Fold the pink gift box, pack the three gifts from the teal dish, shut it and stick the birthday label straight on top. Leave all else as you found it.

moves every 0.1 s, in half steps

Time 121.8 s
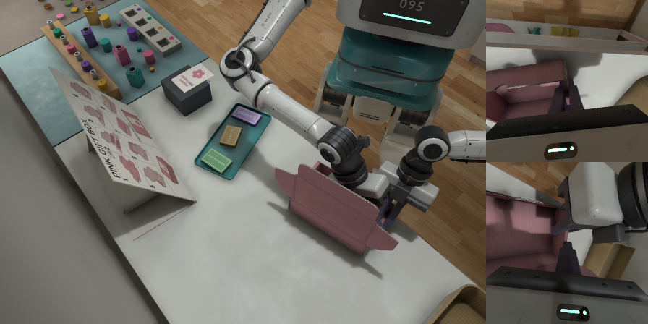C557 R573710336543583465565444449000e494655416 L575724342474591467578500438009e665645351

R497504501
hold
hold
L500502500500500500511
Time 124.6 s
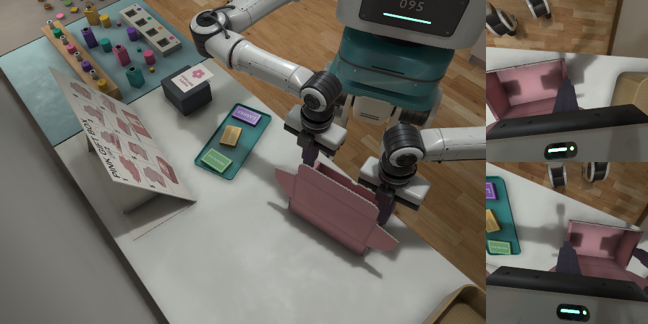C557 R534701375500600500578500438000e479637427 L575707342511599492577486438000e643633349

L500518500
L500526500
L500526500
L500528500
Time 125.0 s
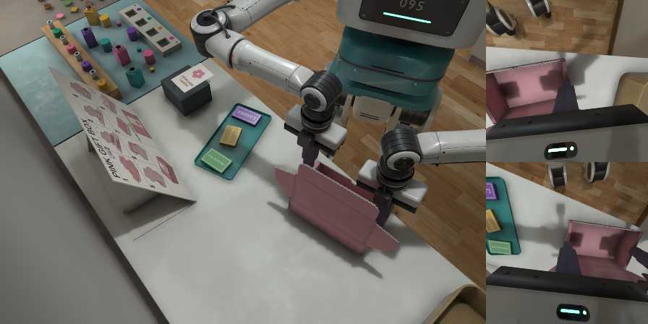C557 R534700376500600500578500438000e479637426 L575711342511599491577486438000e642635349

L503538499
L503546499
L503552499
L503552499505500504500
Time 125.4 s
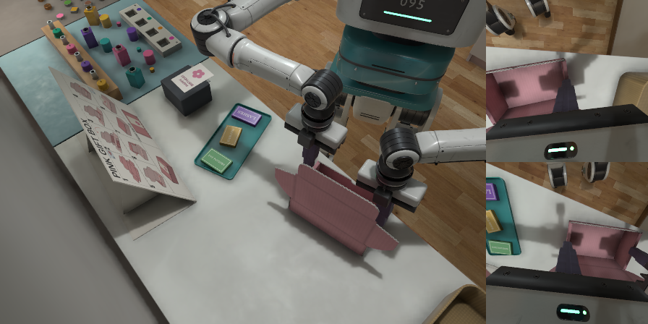C557 R534700376500600499578500438000e479637426 L575711342511599491577486438000e642635349

L503548499509500510500
L502538501515500516500
L500524500522500523500
L500516500520500522500
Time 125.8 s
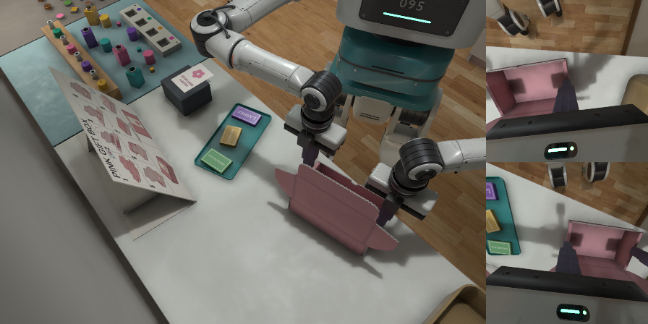C557 R534701376500600500578500438000e479637426 L575711342498600502578503437000e650637349

hold
hold
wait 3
L500516500
R499504497
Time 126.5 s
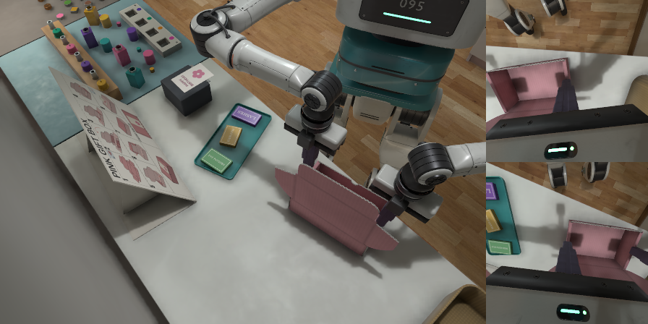C557 R534700376500600500578500438000e479637426 L575711342495600504578507438000e653637349

hold
hold
hold
R491504507500498500510 L500500500
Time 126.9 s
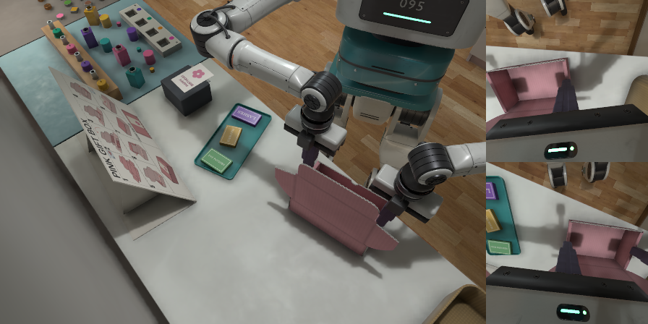C557 R534701376500600500578500438000e479637426 L575711342495600504578507438000e653637349

R479506518500496500518 L501482498502496501500
R462510535500492500500 L501452492504486501500
R446514550500488500534 L505432481506474502510
R435518562500486500500 L510432467510456502509
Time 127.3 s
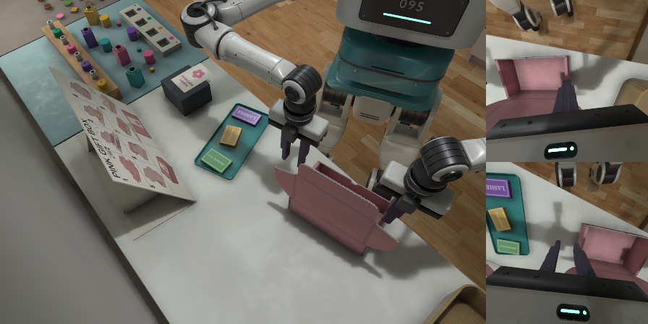C557 R524703384500600499582500443034e473638436 L576700339493600507586510450000e654634349

R432520565500486500515 L514442456512442502513
R430520564502484501500 L515454448515432501500
R429520566502484501510 L515466446517428500514
R429520566500486500500 L513476445519428500500
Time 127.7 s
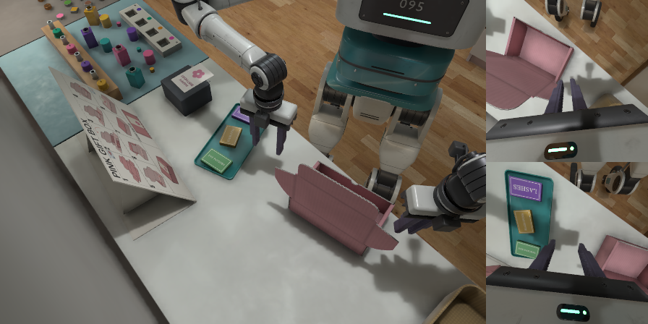C557 R508708399500600499589500454059e465637457 L580690328486598514599513502017e657630349

R431520567500486500503 L516482444520428499500
R430520564502486501500 L516492444520428497500e496492499
R430520564502486501500 L515500446521430495500
R433518561500486500500 L514508450521434495500
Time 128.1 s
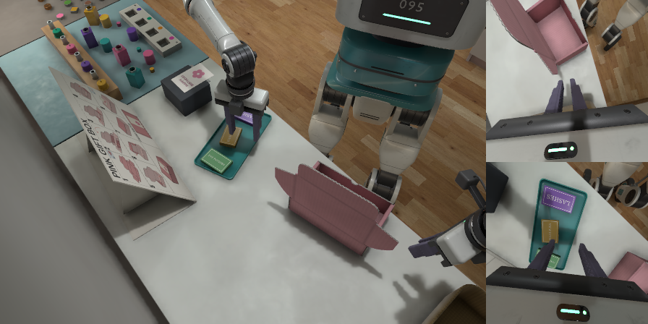C557 R492712413500600499593499464062e463635479 L583689316479596521583506555017e656629348

R442516555500486500500 L512514455521440495503
R455512541502490501500 L510514465515456495500
R472508526502494501500 L506510477510472497500
R487504512 L502506488505486498500
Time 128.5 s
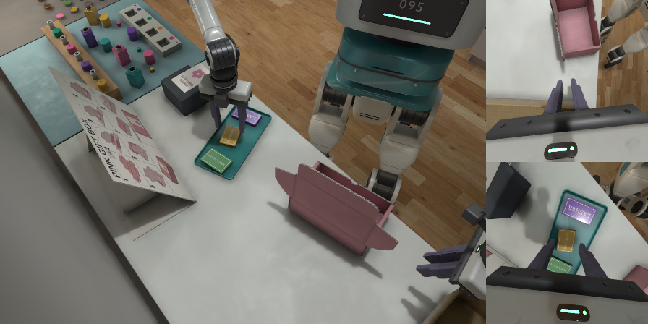C557 R483714421501600500595499470062e465632492 L585691309475594525563496578020e653631348

hold
hold
hold
hold
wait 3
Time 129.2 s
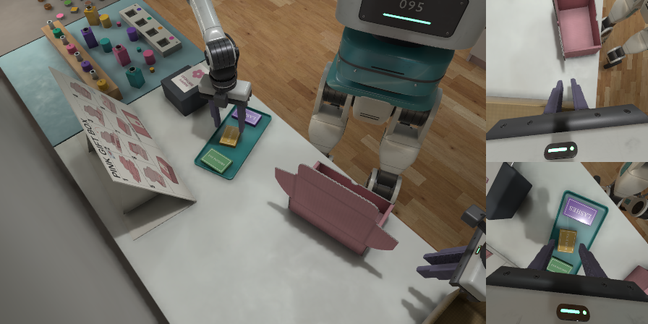C557 R483714421500600500595500470062e465632492 L585691309475594525563496578020e652631348

R500498500 L501500503
hold
hold
hold
R499510496
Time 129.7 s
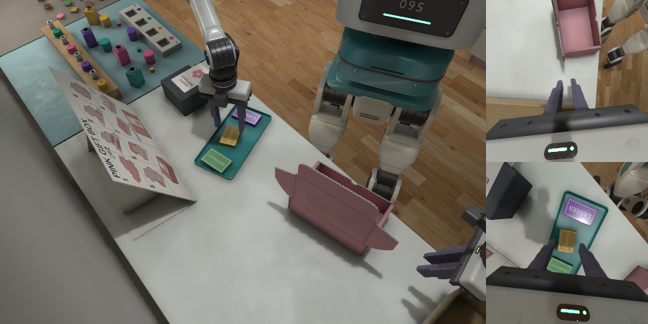C557 R483714421500600500595500470062e465632492 L585691309475594525563496578020e653631348

R499522491500500500497
R498530489
R498534489
R500534494
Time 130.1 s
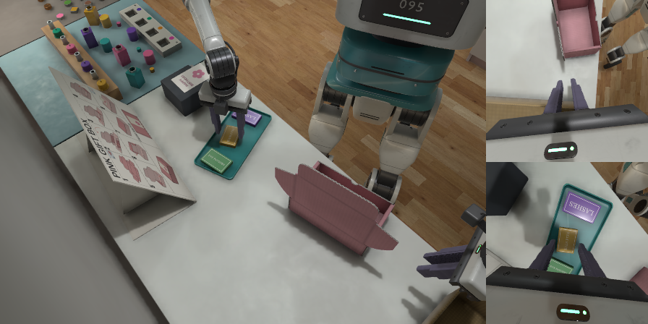C557 R483720418501600500595500470059e464634489 L585691309475594525563496578020e653631348

R499530497
R500524500
R500516500
R500508500
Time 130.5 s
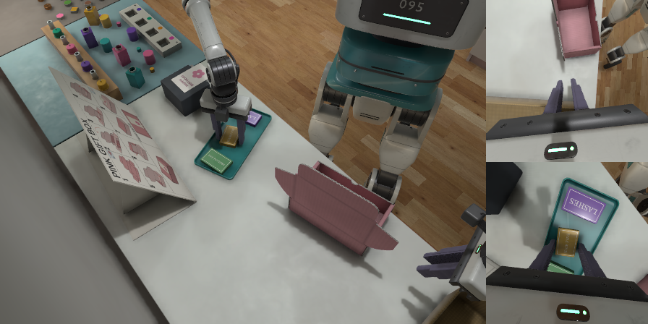C557 R483725418500600500595500470059e464635487 L585691309475594525563496578020e653631348

hold
hold
R500500500500500500497
hold
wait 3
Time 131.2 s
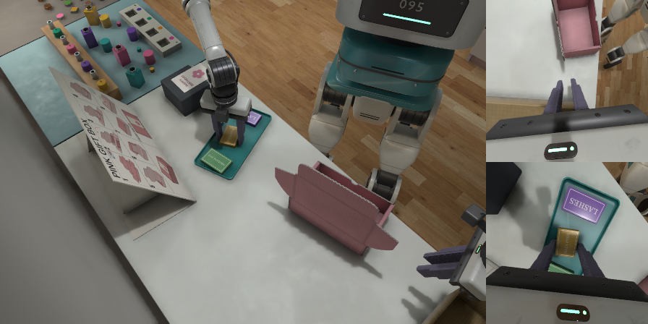C557 R483726418500600500595500470056e464636487 L585691309475594525563496578020e653631348

R500500500500500500497
hold
R500500500500500500497
hold
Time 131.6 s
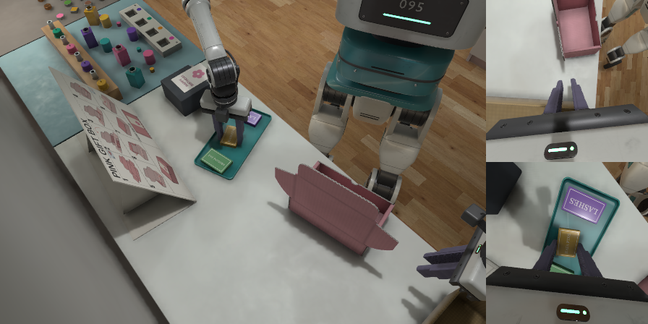C557 R483726418500600500595500470050e464636487 L585691309475594525563496578020e653631348

R500500500500500500497
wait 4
R500492500
R500480500
R503462499
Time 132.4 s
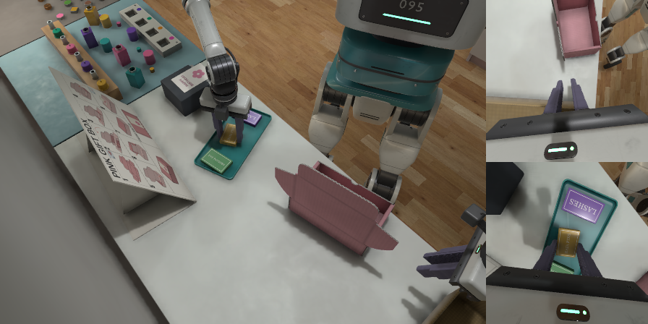C557 R483723418500600500595500470049e464635488 L585691309475594525563496578020e653631348

R509450493e498484499
R525448479500504500500
R541452462500506500500
R558458446500508500500
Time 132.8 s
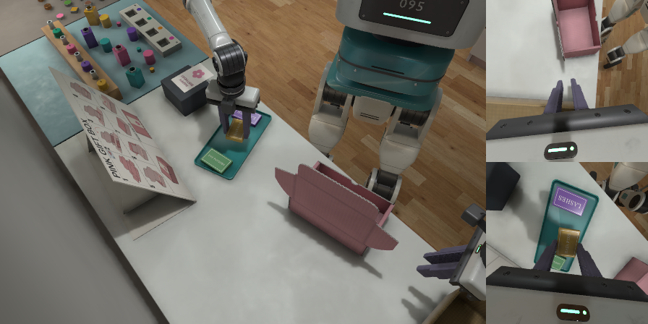C557 R490712412500600500594500467049e463633484 L585691309475594525563496578020e653631348

R568466435500510500500
R576472430500510500500
R577474428500510500500
R577478428500510500500e514500392
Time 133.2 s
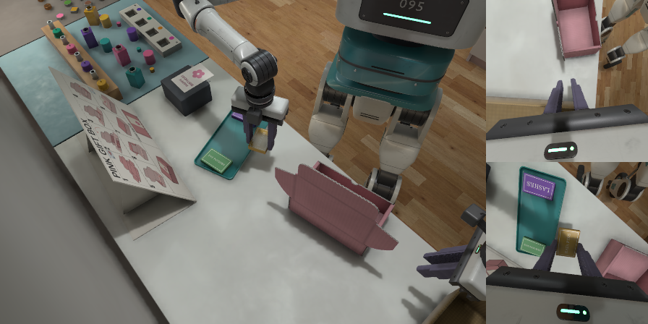C557 R507705397500600500591500460049e464636462 L585691309476594525563496578020e653631348

R579482429500510500500
R579484429500512500500
R580486427499512497500
R580490427499510497500
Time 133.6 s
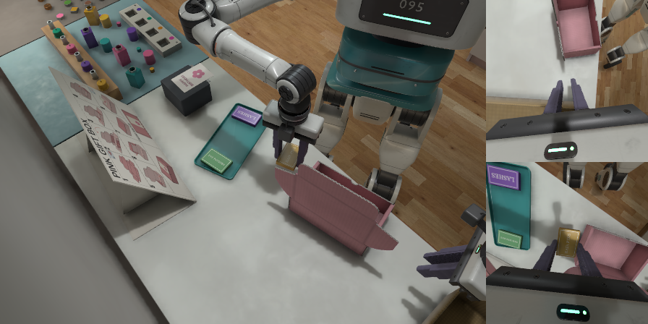C557 R525702381500600500588500452049e472636438 L585691309476594524563496578020e653631348

R580494427498510499500
R580498427498510499500
R580500427498510499500
R580504427498510499500
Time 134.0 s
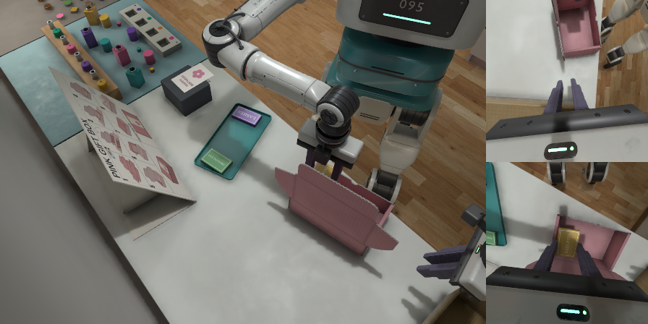C557 R543702365500600501583500445049e486637418 L585691309476594524563496578020e653631348

R577508428498510499500
R572510430498510499500
R566512437498510499500
R549510454498508499500
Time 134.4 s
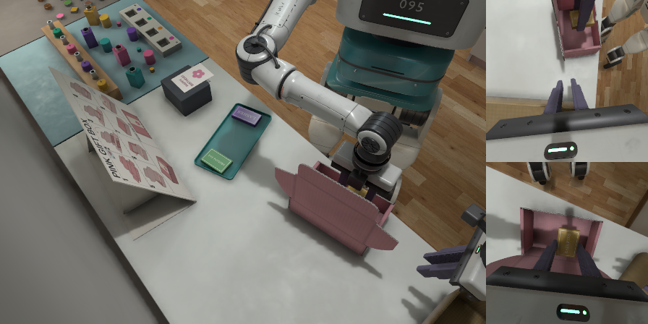C557 R559704351500600501579500438049e504638405 L585691309476594525563496578020e653631348

R530508470
R514506486
hold
R498500499
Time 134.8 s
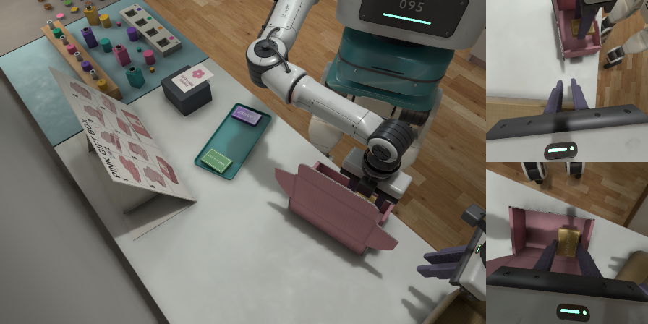C557 R562705349500600500578500438049e510638402 L585691309475594525563496578020e653631348

hold
hold
hold
R500516500
R499534502500502500500
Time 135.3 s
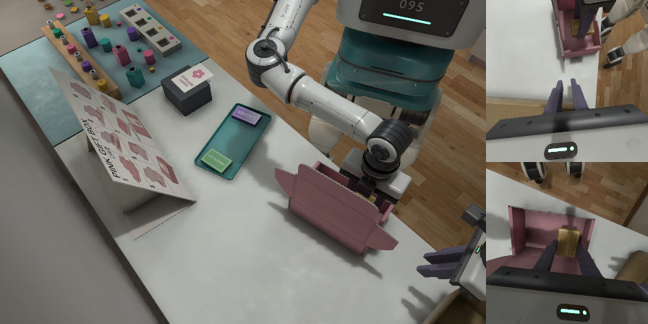C557 R562706349500600500578500438049e509639403 L585691309475594525563496578020e653631348

R499554502
R500566500
R500568500
R500560500
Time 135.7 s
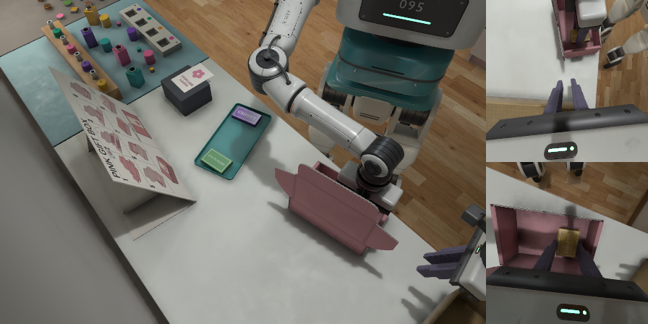C557 R562719349500600500578500437049e510645403 L585691309475594525563496578020e653631348

R500542500
R502524501499500502510
R502510501
hold
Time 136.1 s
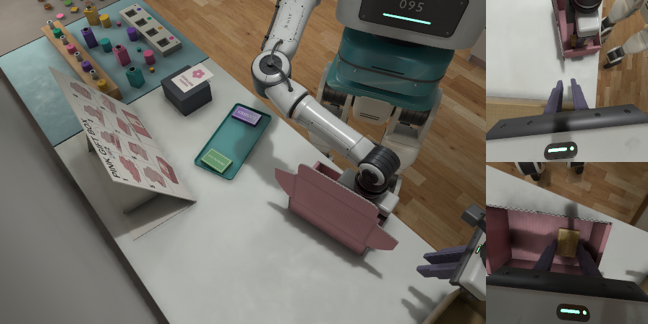C557 R562726349500600500578500437049e512648404 L585691309475594525563496578020e653631348

hold
hold
hold
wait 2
R500482500
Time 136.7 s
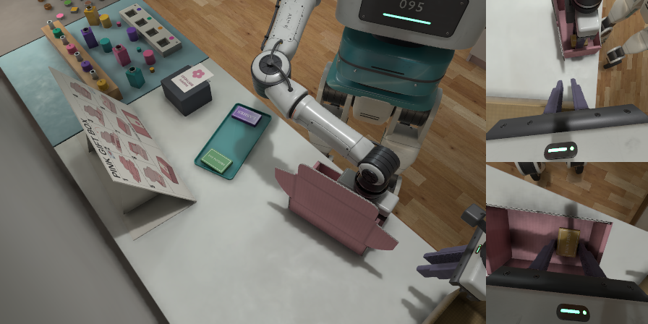C557 R562726349499600500578500437059e512648404 L585691309475594525563496578020e653631348

R500462500
R499436502
R494414506501504498500
R480410520500512500500
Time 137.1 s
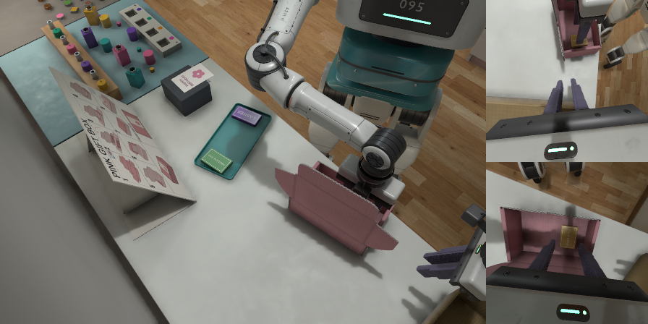C557 R561710350500600499576500435059e509642403 L585691309475594525563496578020e653631348

R466420536500522500500
R447436551501532498500
R431450562503540499503
R420462569502546501500
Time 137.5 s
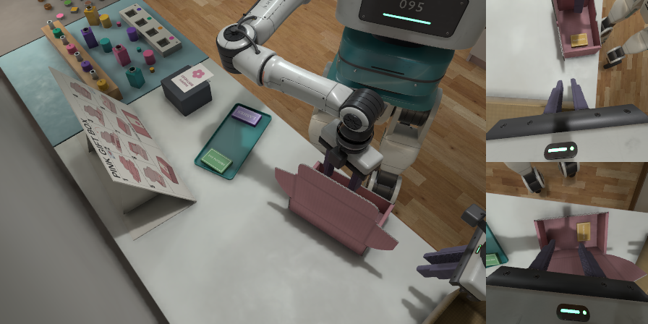C557 R548696362500600499557499418059e494635411 L585691309475594525563496578020e653631348

R415472569502550501500
R412480566502550501500
R407488564503550499504
R405498561503550499500
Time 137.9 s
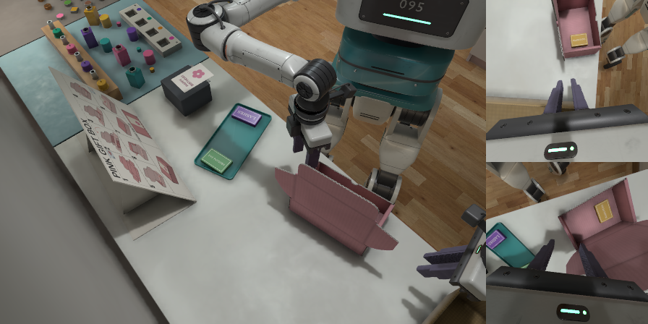C557 R527692376500600499521499402063e477633428 L585691309475594525563496578020e653631348

R402508558502550501500
R402516554502548501500
R403524550502548501500
R403532546502546501500
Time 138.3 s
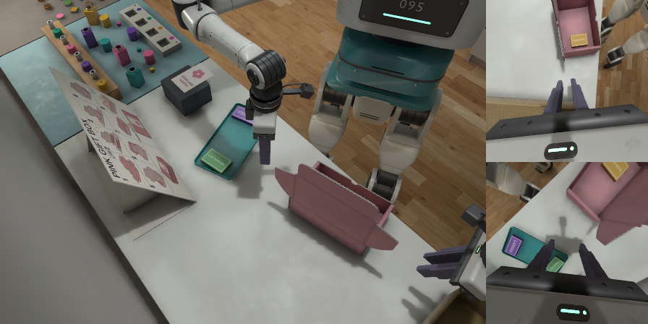C557 R506696387500600499484499401063e467635449 L585691309475594525563496578020e653631348

R401536543502546501500
R403542539500544500500
R405548534500542500500
R413552530502538501500
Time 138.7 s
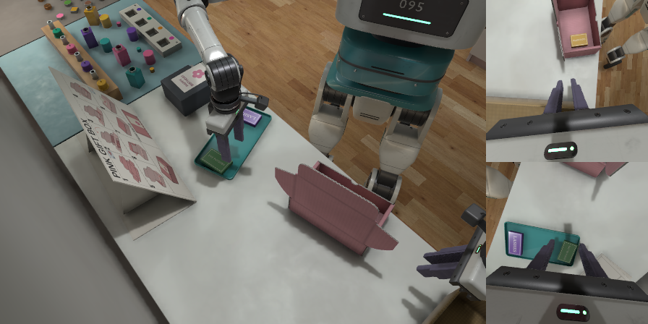C557 R484706395501600500452500412063e463636466 L585691310475594525563496578020e653631348

R421550525501534503500
R441540517499524502500
R462526510500516500500
R482512504
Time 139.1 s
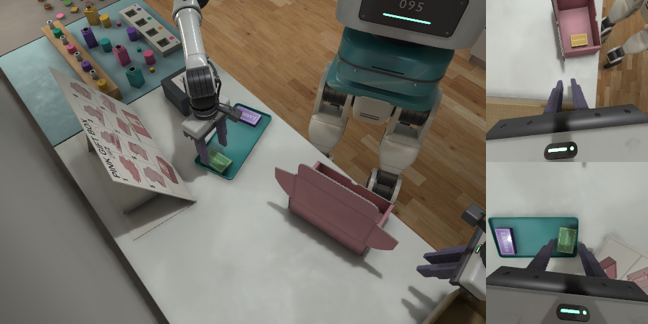C557 R472714398501600500438500422063e463638472 L585691309475594525563496578020e653631348

hold
hold
hold
R502508501
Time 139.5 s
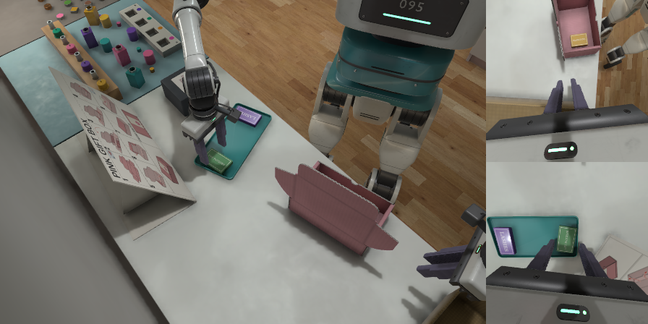C557 R472714398500600500438500421063e463638472 L585691309475594525563496578020e653631348

R504518501
R504528501
R503532503
R503532503
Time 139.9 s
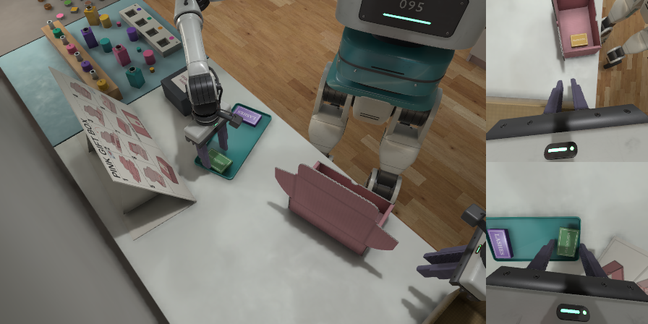C557 R473721399500600500438500421063e463639472 L585691309475594525563496578020e653631348

R502526501
R500520500e500500500
R500514500e499494496
R500506500e500500500
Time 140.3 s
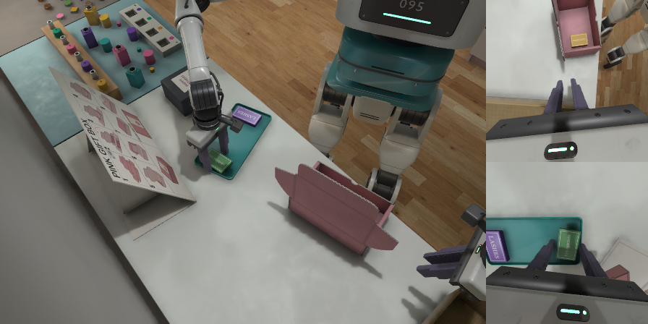C557 R473724399500600500438500421063e463640471 L585691309475594525563496578020e653631348

R500502500e500502500
hold
R500502500500500500497
hold
hold
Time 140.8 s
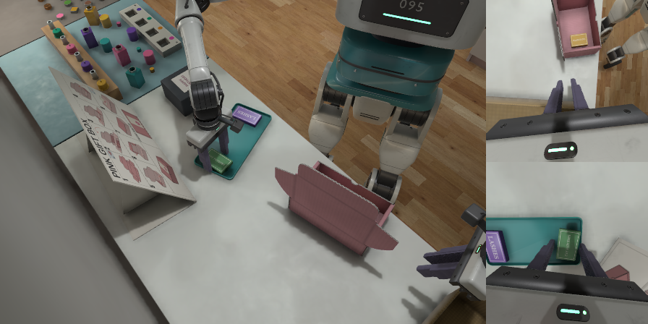C557 R473725399500600500438500421063e463640471 L585691310475594525563496578020e653631348

hold
hold
R500500500500500500497
hold
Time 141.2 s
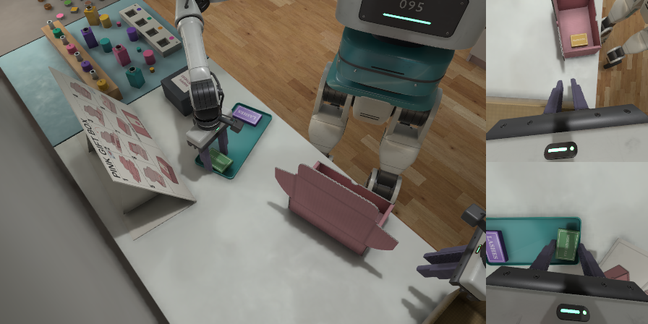C557 R473725399500600500438500421057e463640471 L585691309475594525563496578020e653631348

R500500500500500500497
hold
R500500500500500500497
hold
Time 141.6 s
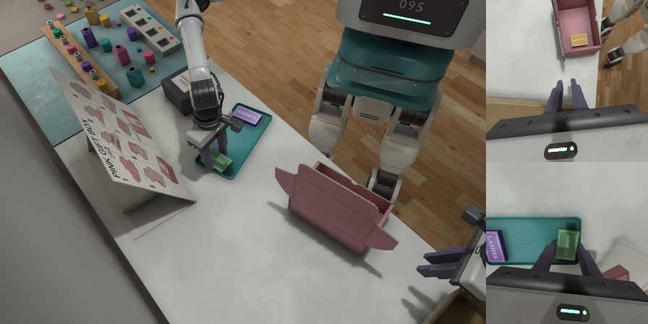C557 R473725399500600500438500421051e463640471 L585691309475594525563496578020e653631348

R500500500500500500497
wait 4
R500490500
R500478500
R504462499500496500500
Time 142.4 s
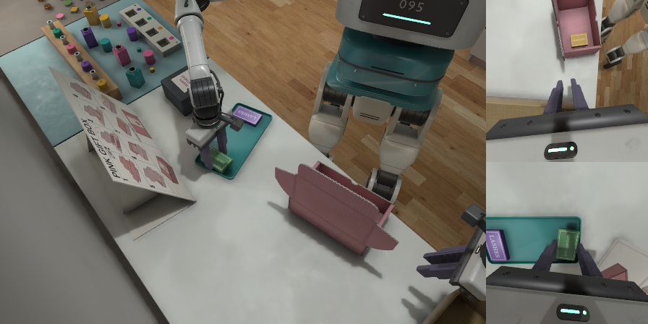C557 R473722399500600500438500421051e463639472 L585691309475594525563496578020e653631348

R513448500500492500500
R532442501500480500500
R556446499500464500500
R579452493500450500500
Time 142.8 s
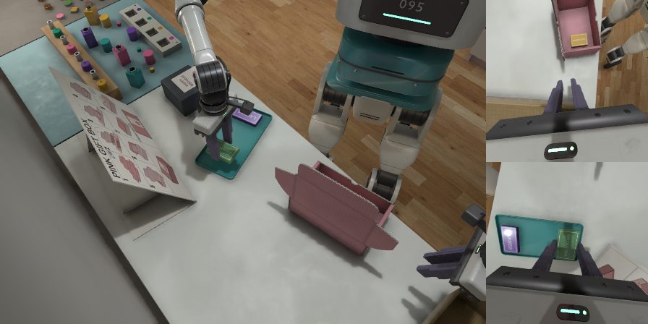C557 R480710399500600499452499412051e463636472 L585691309475594525563496578020e653631348

R595460485503440499500
R600468477503436499500
R603476469500436500500
R602482458500438500500e515500412
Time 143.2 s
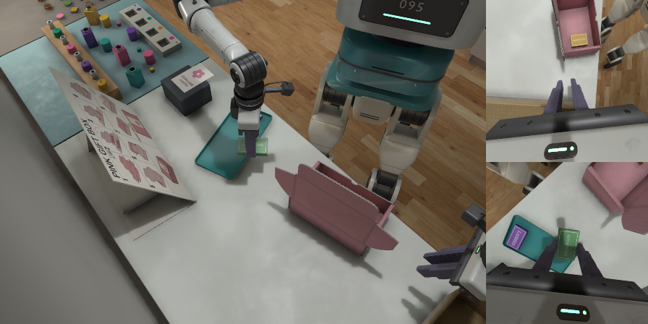C557 R502703394500600500498500400051e464637459 L585691309476594525563496578020e653631348

R599488451500438500500
R594494445501442498500
R591500442501444498500
R589504436500446500500
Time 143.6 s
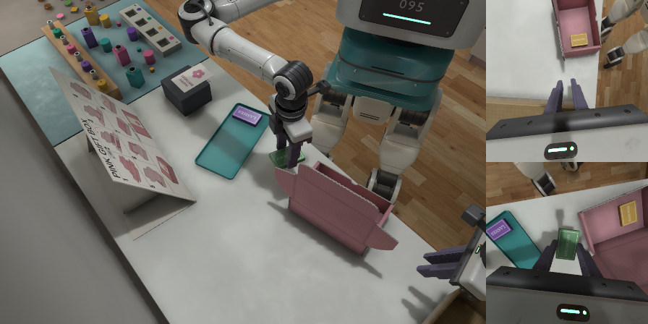C557 R524701383500600500543500410051e472638437 L585691309476594525563496578020e653631348

R587508431498448499500
R580512433498454499500
R569512438498460499500
R551510453498470499500
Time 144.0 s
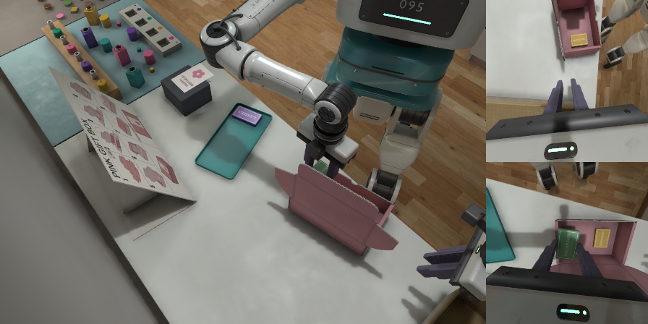C557 R542704369500600500572501431051e486639418 L585691309476594525563496578020e653631348

R531508469498482499500
R514504484498492499500
R504502495
hold
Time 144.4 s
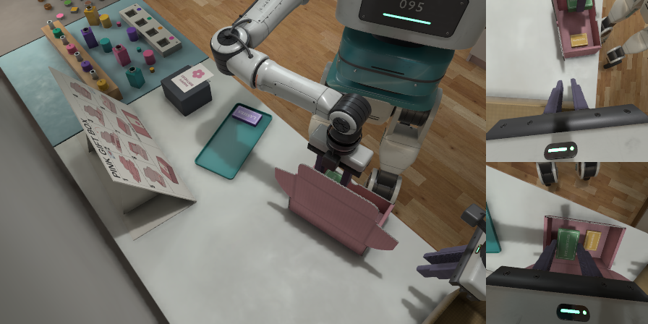C557 R546705364500600500578500437051e490640415 L585691309475594525563496578020e653631348

hold
hold
hold
R500514500
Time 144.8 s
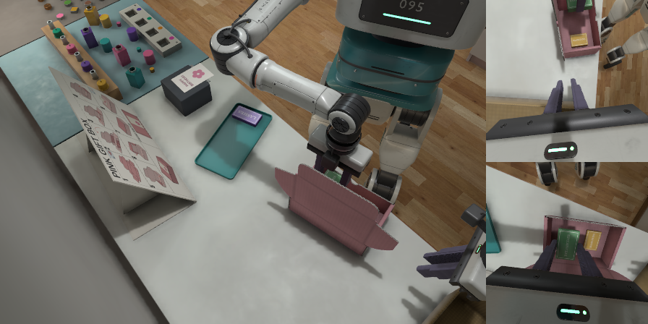C557 R546705364500600499578500437051e490640415 L585691309475594525563496578020e653631348

R498532499
R498550499
R500562500500498500500
R500564500
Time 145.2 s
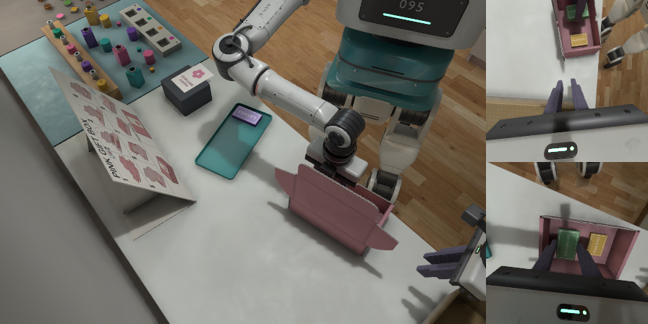C557 R546717364500600500578500438051e491645415 L585691309475594525563496578020e653631348

R501558498
R500540500
R500522500500500500510
hold
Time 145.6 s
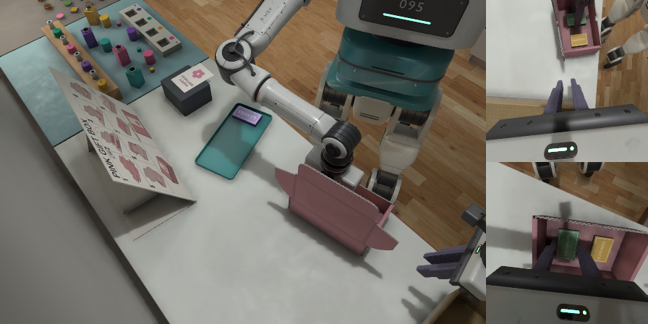C557 R546725364500600500578500438051e492649416 L585691309475594525563496578020e653631348

R500502500
hold
hold
hold
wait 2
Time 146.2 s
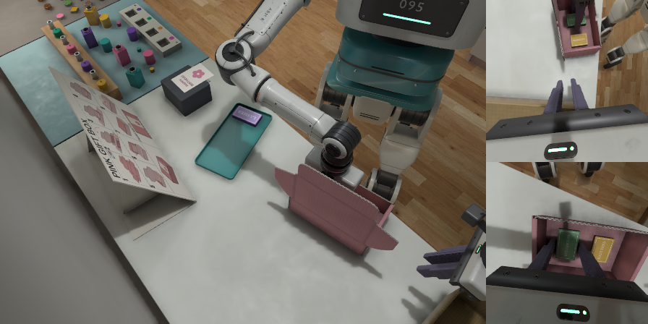C557 R546725364500600500578500438061e492649416 L585691309475594525563496578020e653631348

R500482500
R499462502
R496436505500504500500
R491422512501508498500
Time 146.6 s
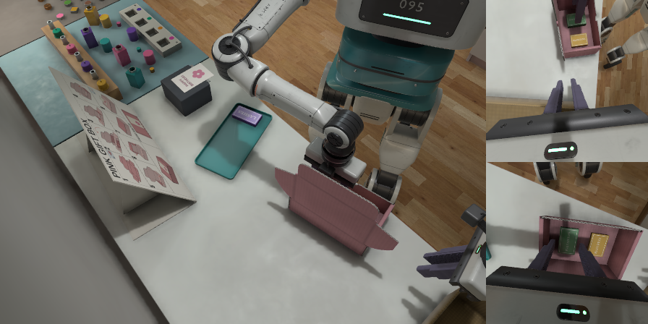C557 R545714365500600499577500436061e490645416 L585691309475594525563496578020e653631348

R480436533499518497500
R464460557498530495500
R450486580498542493500
R441506593498550493497
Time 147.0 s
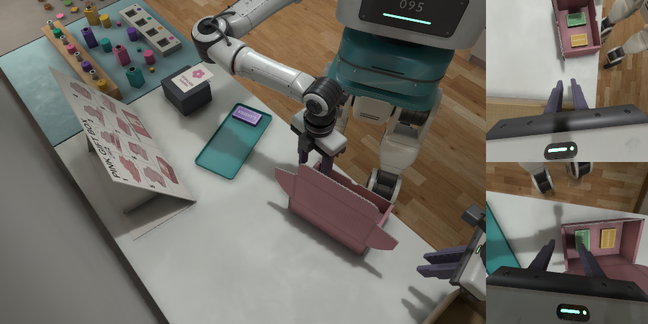C557 R536707379504600497558495419061e479642427 L585691309475594525563496578020e653631348

R437512598501554492500
R439512599502554490500
R439512599502552490500
R437512598503552492500
